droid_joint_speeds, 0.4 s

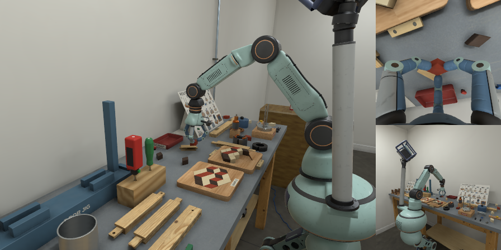R joints -1 24 95 0 51 -41, 499 7 72, 0 1 -100, 75 66 1, 28, tips 0 -24 132, 18 10 132, -19 11 132. Torso joints 233. Base. Camera 21 1004 487, 44 -85 -29, -89 -46 2

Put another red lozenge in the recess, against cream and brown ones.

[0.18, -0.45, 0.77, 0.04, -0.32, 0.48, 0.91, 0.000, 0.000, 0.000, 0.000, 0.000, 0.000, 0.000, 0.000, 0.000, 0.000, 0.000, 0.000, 0.000]
